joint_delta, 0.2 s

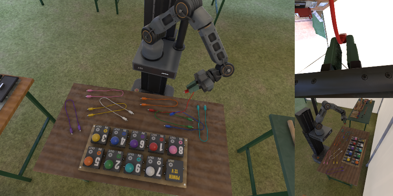R joints -61 31 100 -56 89 -49, 395 277 343, 55 -72 -42, 77 64 -7, 13. Torso joints 563. Base. Camera 952 184 1058, -52 -11 -84, -27 96 3

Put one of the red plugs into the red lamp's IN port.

R489458460503541438487 B500500500
